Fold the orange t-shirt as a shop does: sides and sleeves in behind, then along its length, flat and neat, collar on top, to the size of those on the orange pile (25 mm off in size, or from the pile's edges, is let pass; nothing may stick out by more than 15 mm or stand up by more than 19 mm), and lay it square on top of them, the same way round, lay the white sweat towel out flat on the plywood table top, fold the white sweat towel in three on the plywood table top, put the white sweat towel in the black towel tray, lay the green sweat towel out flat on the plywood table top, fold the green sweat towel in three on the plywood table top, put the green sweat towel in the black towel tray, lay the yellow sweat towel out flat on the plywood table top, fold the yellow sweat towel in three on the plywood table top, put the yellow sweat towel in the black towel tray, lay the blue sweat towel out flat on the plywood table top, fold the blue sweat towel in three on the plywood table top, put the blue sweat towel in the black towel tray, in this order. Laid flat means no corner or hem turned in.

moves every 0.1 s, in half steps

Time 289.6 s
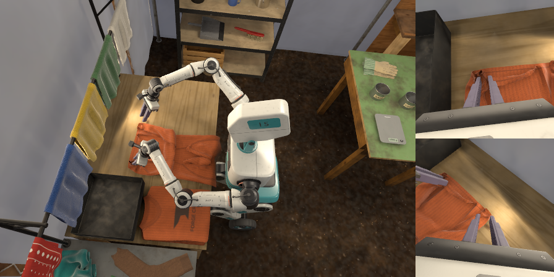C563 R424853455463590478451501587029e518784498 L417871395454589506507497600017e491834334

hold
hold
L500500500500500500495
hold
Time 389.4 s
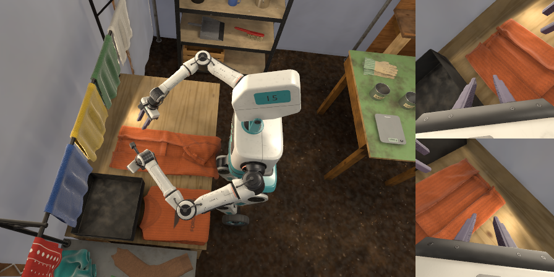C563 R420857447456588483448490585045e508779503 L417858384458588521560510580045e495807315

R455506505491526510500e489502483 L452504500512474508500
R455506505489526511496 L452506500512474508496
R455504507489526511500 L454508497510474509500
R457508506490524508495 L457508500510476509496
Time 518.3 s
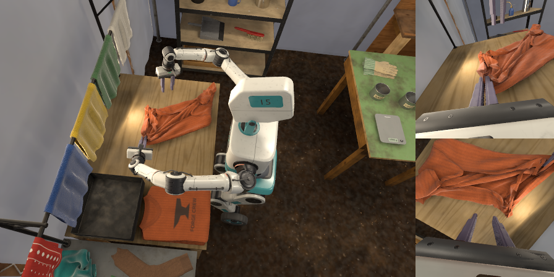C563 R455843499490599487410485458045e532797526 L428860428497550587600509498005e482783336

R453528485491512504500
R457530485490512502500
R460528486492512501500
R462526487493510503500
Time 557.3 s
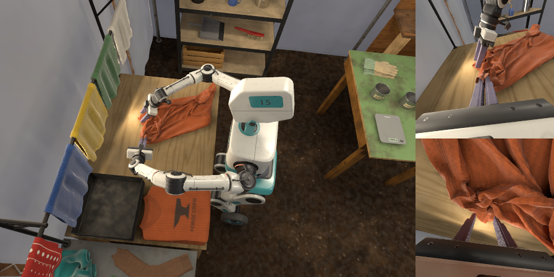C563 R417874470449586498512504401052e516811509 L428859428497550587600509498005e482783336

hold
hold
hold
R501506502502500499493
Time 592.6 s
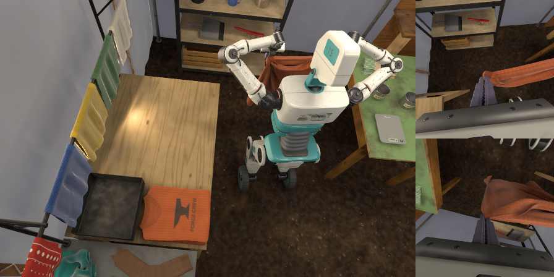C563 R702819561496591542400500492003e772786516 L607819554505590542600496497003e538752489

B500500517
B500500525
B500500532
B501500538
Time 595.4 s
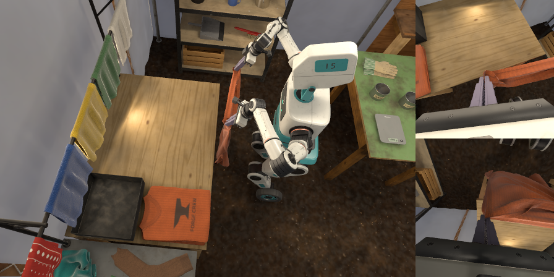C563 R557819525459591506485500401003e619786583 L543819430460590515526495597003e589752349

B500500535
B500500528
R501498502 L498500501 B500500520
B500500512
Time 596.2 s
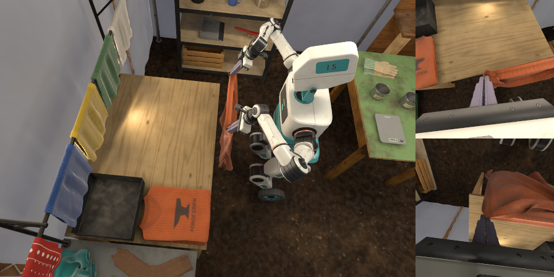C563 R551819517458591503493500400003e607786579 L545819422459590512518496598003e599752344

hold
L500500500
hold
hold
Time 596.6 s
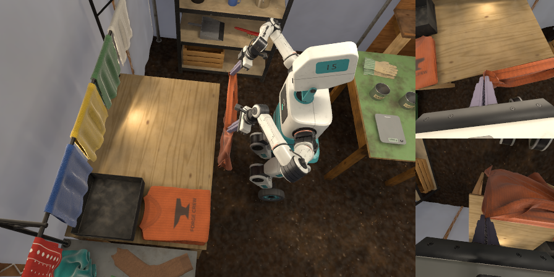C563 R551819517458591503493500400003e607786579 L545819422459590512518496598003e599752344

hold
hold
hold
hold
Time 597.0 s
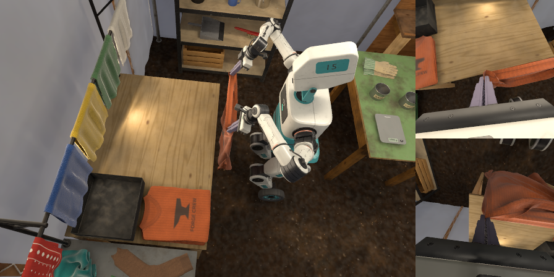C563 R551819517458591503493500400003e607786579 L545819422459590512518496598003e599752344

hold
hold
hold
hold
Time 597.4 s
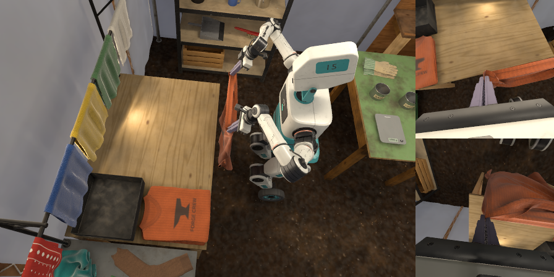C563 R551819517458591503493500400003e607786579 L545819422459590512518496598003e599752344

hold
hold
hold
hold
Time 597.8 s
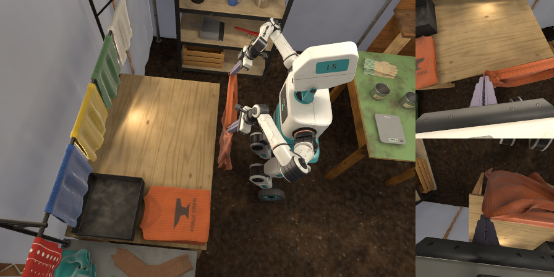C563 R551819517458591503493500400003e607786579 L545819422459590512518496598003e599752344

hold
hold
hold
hold
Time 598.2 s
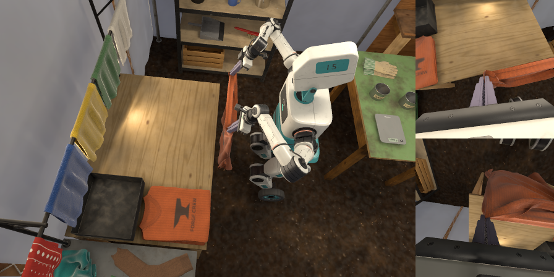C563 R551819517458591503493500400003e607786579 L545819422459590512518496598003e599752344

hold
hold
hold
hold
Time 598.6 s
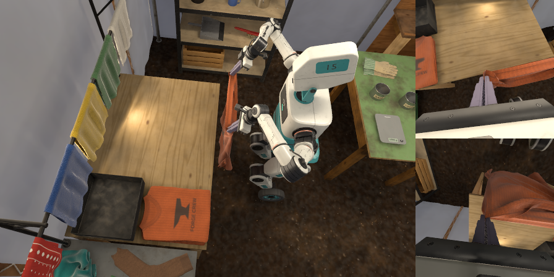C563 R551819517458591503493500400003e607786579 L545819422459590512518496598003e599752344

hold
hold
hold
hold
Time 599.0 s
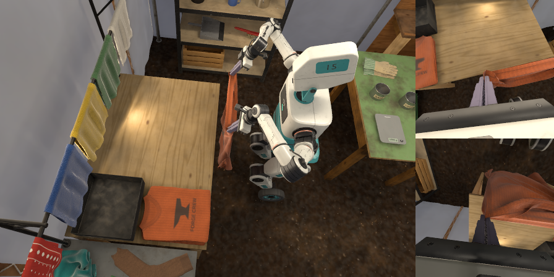C563 R551819517458591503493500400003e607786579 L545819422459590512518496598003e599752344

hold
hold
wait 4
R495510493 L494510491
R491522484501500502500 L489522483499498503500
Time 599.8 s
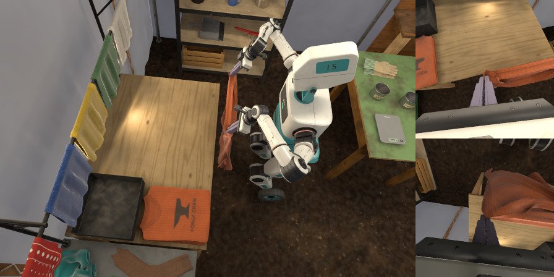C563 R551820516458591503493500400003e606786579 L544821421459590511518496598003e599753343

R487530479 L487528477
R485530478501500502500 L485528478
R483530479499500503500 L482530477499498503500
R482532477500500504500 L479532476
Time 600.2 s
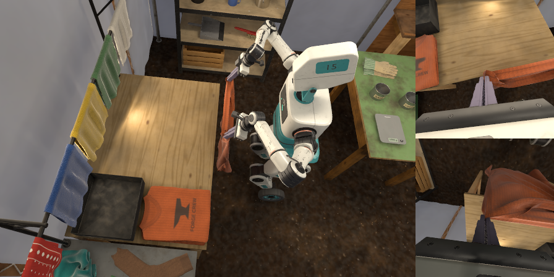C563 R547827511456590503493500400003e602788577 L541827416457590511517496599003e598757340

R480534478 L479534476499498503500
R478534477501500502500 L477534475500498504500
R474534478499500503500 L473534476
R473536481500500504500 L472534479500498504500
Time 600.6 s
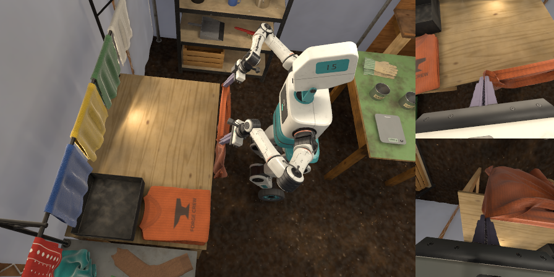C563 R542835506455589503492500400003e597790574 L535835411455589510516496599003e597762337

R471536482500500504500 L468536480e487532488
R469536482501500504500 L467536481500496504500e483536490
R466536486501500504500 L464536485e482534492
R464536491500500504500 L463534489500498504500e481530497
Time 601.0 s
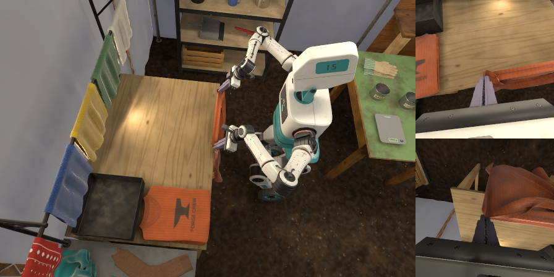C563 R535843503452588504492500400003e593794571 L528843407453588510514497599003e594769335

R462536496500500504500 L463534493500498504500e479526502
R461534499500500506500 L460534497500496504500e477518507
R458534502500500506500 L455534501500498506500e476512514
R454534503500500506500 L451534502499500507500
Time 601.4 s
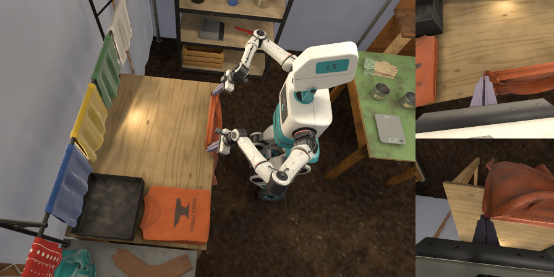C563 R526851502449586504492500400003e590798569 L518851407449586509513497599003e589773337

R450534505500500506500 L450534503499500509500
R447534506501500508500e492516490 L445534503501500508500
R442532506501498508500e492512490 L443532504501500508500
R442528506501500508500 L441526504500498506500e470534516
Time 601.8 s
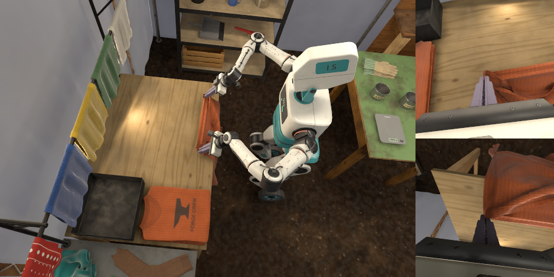C563 R514858503445583504492500400003e588802567 L507858408445583509514498599003e583777341

R440522507501500508500 L441520504501498508500e472534516
R439516505501500508500 L441518502501500508500e477520518
R442510506501500508500 L441512504499500509500
R445508507501500508500 L443508504499500509500
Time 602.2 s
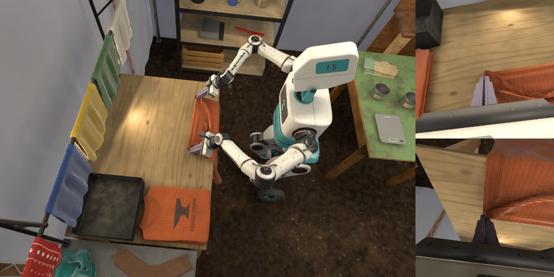C563 R501862504440580505492500400003e585804563 L494862409441580509514498599003e577782345

R443506508501500508500 L443504504501500508500
R444504505501500508500 L443504504501500508500
R446504505501500508500 L445504503499498509500
R446504505500500506500 L447504502499498509500e482508525
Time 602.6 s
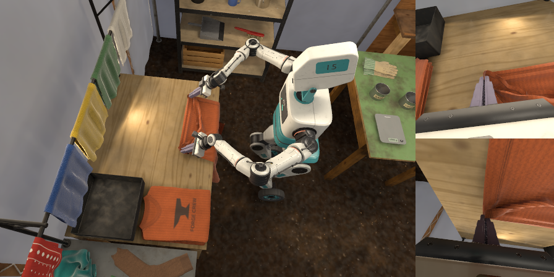C563 R489863505436577505492500400003e582806559 L482863410437577510513499599003e573785350

R446504505500500506500 L448504504500500506500e481508527
R448502504501498508500 L448504504500500506500e484512524
R452502504501500508500 L450504503500500506500e486512523
R455502505500500506500 L451502502501498508500e486514523
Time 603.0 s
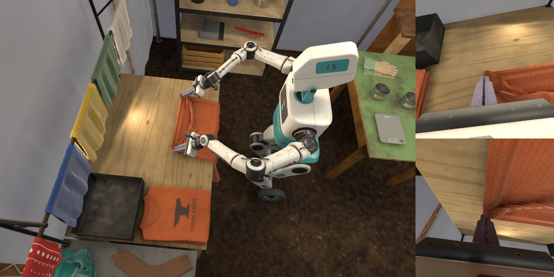C563 R480864506433574506492500400003e579808554 L472864411434574511514498599003e569788356

R455502505500500506500 L456502503500498506500e486510525
R457502505500500506500 L458502502499500507500
R460502503500500506500 L458500502
R463500504 L460500503500498504500
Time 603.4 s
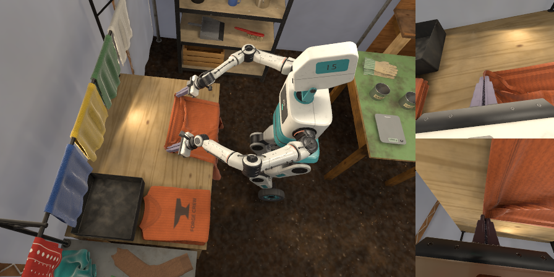C563 R469864507430571505492500400003e576809549 L462864411431571510514499599003e566790361

R463500504500500504500 L465498503500498506500
R467498505500500506500 L470500499
R481500501501500504500 L480500499
L491500499501500502500
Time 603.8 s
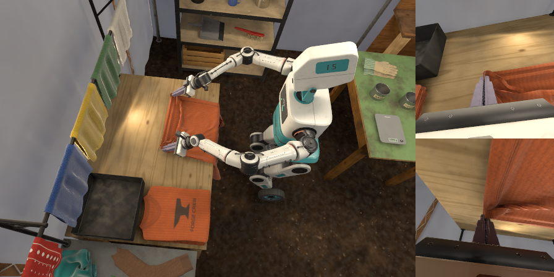C563 R464864507428570506492500400003e574810545 L456864412429570511514499599003e564793365

hold
hold
L500500500
B505500500
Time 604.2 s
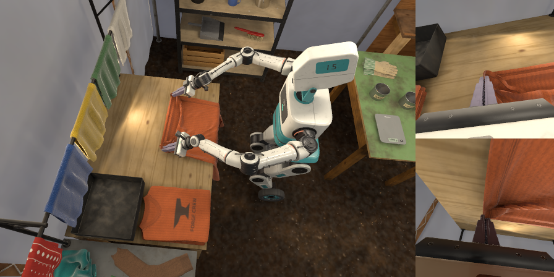C563 R464864507428570506492500400003e574810545 L456864412429569511514499599003e564793365

B518500499
B534500498
B546500497
B550500497
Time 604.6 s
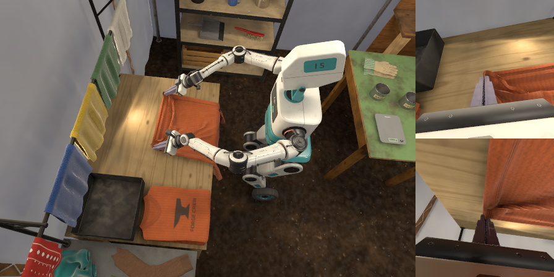C563 R449864510429570506491500400003e562810546 L441864414429569511514499599003e551793366

B547500497
B536500498
B520500499
hold
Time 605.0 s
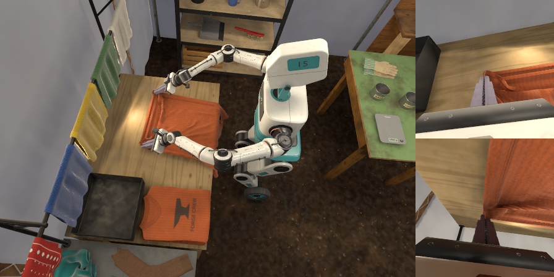C563 R435865512429570507491500400003e547810548 L427864416429570512515499599003e534793368

L504494499
hold
hold
hold
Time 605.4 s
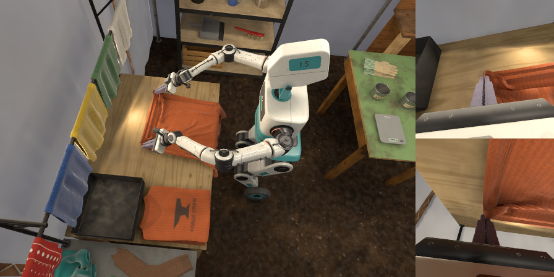C563 R436864511428570507491500400003e547810548 L428864416429569512515499599003e535793368

hold
R500500500 L500500500
hold
hold
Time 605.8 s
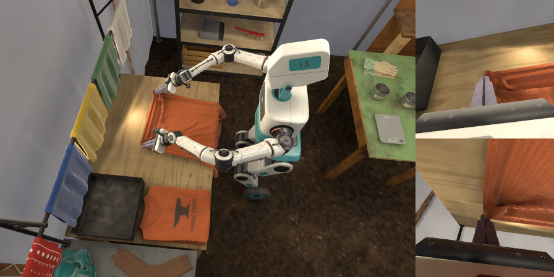C563 R436864511428570507491500400003e547810548 L428864416429569512515499599003e535793368

hold
hold
hold
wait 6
R497510499 L498508501
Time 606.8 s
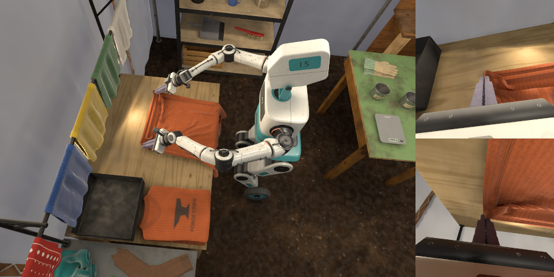C563 R436864511428570507491500400003e547810548 L428864416429569512515499599003e535793368

R495520498 L496516501
R494528496 L494524502
R494530496 L493524503
R494528496 L493522503
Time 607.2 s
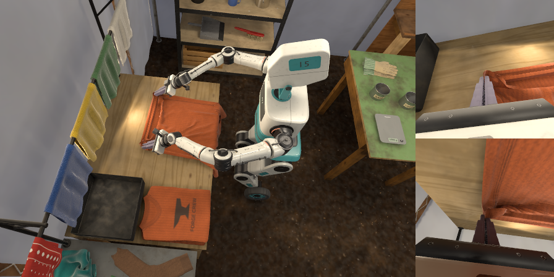C563 R435869511429570507491500400003e546813546 L427868417429569512515499599003e534796370

R495524498 L496520501
R497514499
L498506501
hold
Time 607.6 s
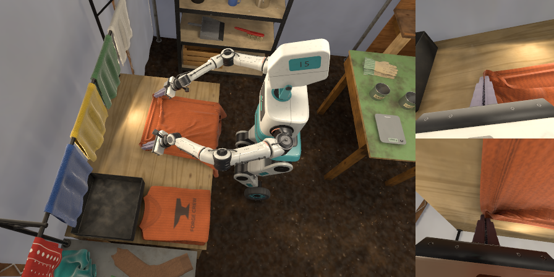C563 R434873510428570507491500400003e546815544 L426871417429569512515499599003e533798371

hold
R497500499500500500517 L500502500
hold
R500502500
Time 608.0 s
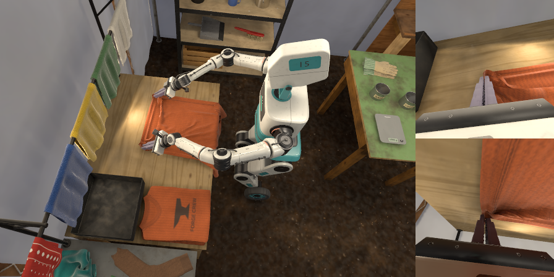C563 R434873510428570507491500400015e546815544 L426871417429569511515499599003e533798371

hold
hold
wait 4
R506486498500500500503
R511472496500500500506
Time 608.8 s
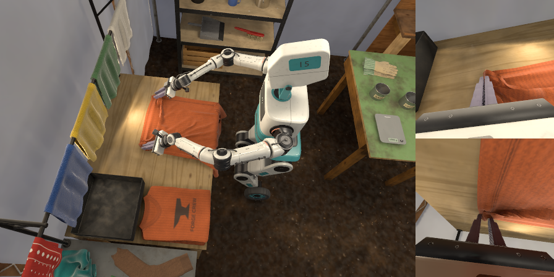C563 R435872510428570507491500400020e546814545 L426871417429569511515499599003e533798371

R515462494
R519464494499500498508
R517464495
R514470497e503480512
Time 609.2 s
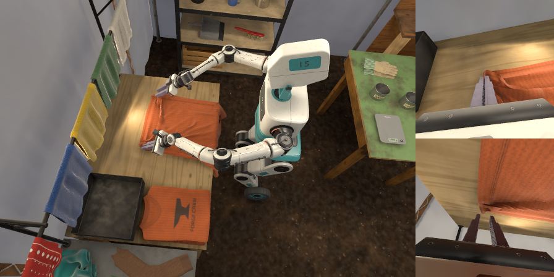C563 R438864509429570506491500400028e547811548 L426871417429569512515499599003e533798371

R507484497
hold
hold
R500500500
hold
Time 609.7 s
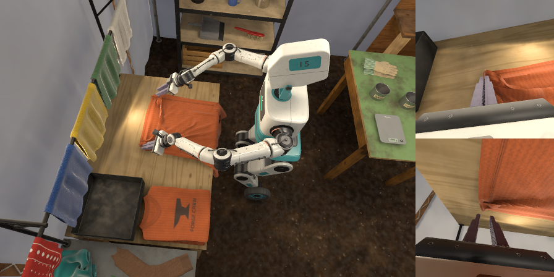C563 R440861509429570506491500400028e548809549 L426871417429569511515499599003e533798371

R502500499 L502502499
R506502500 L506502500 B503500500
R511502500 L510502498 B505500500
R513502499 L512502497 B508500500
